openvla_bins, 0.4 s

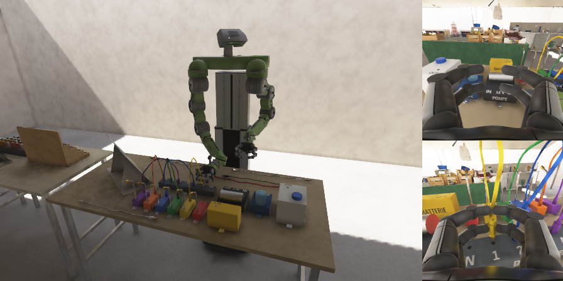R -62 219 1379, -49 37 -79, -87 -15 47, 0, tips 19 -8 129, 18 7 130, -18 11 129, -18 -13 130. L 196 86 1389, -23 44 -87, -97 -5 23, 26, tips 18 21 131, 18 -21 131, -18 -21 131, -18 21 131. Base. Camera 827, -3 -93 -38

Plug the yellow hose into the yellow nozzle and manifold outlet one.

127 130 128 128 128 128 0 128 128 128 128 128 128 128 128 128 128 128 128 128 128 128 128 128 128 53 128 128 128 128 128 128 128 128 128 128 128 128 128 128 128
